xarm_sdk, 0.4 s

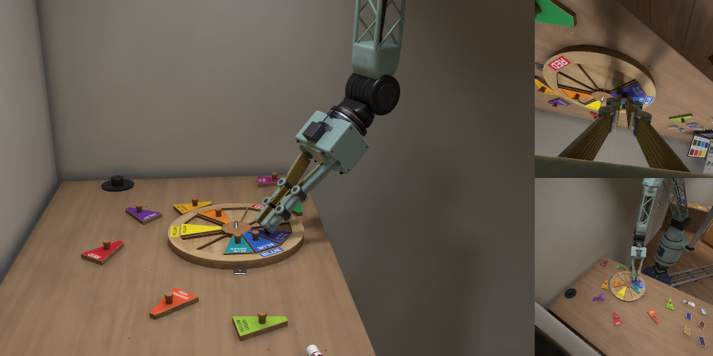R 642 372 55, 27 68 -68, -93 37 0, 13. Base. Camera -56 1311 577, 56 -75 -35, -80 -60 0
arm.set_servo_cartesian([641.6, 371.8, 55.0, 179.8, 47.3, -112.0])
arm.set_gripper_position(61)
base.move(0.0, 0.0, 0.0)

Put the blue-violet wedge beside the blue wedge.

arm.set_servo_cartesian([642.4, 372.3, 54.0, 180.3, 47.3, -111.5])
arm.set_gripper_position(111)
